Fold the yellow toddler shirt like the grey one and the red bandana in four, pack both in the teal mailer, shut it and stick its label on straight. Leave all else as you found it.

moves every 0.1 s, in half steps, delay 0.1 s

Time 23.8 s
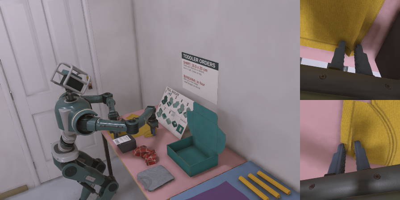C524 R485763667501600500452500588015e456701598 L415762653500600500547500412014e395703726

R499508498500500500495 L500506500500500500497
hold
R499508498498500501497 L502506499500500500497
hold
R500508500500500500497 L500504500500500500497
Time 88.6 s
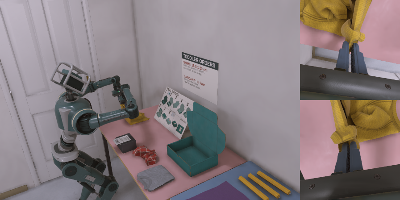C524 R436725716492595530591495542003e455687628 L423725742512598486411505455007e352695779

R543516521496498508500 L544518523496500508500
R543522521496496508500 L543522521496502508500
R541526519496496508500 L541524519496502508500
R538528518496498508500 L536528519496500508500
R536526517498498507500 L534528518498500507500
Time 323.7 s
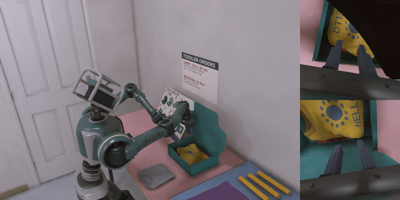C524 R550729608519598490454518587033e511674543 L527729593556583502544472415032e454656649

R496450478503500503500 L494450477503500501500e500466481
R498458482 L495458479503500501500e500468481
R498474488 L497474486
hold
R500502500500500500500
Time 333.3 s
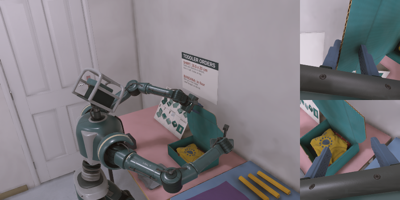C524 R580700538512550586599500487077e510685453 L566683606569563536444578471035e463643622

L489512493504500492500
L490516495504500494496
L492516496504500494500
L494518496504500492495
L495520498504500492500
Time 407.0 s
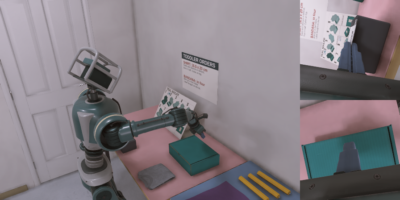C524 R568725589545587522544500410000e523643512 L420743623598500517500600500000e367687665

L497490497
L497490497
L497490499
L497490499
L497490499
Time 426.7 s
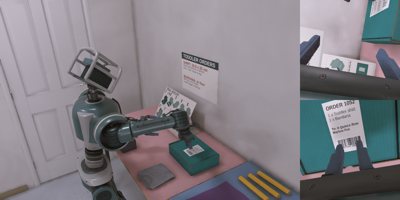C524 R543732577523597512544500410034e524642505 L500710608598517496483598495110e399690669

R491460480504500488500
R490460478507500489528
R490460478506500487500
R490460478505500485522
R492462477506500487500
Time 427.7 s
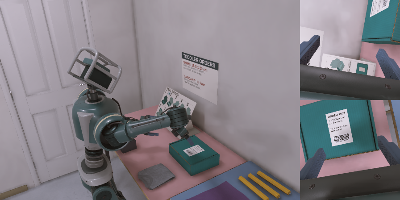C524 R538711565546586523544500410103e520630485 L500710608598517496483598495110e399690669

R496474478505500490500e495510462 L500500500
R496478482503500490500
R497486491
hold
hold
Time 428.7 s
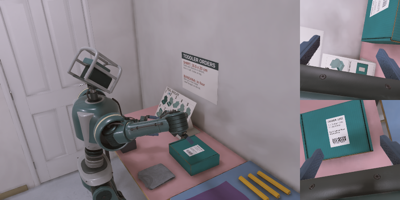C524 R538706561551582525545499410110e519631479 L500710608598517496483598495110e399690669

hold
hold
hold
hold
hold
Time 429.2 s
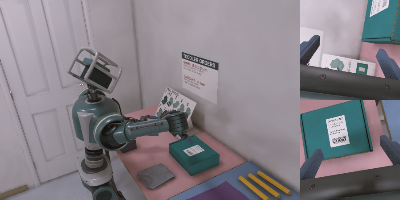C524 R538706561551582525545499410110e519631479 L500710608598517496483598495110e399690669

done
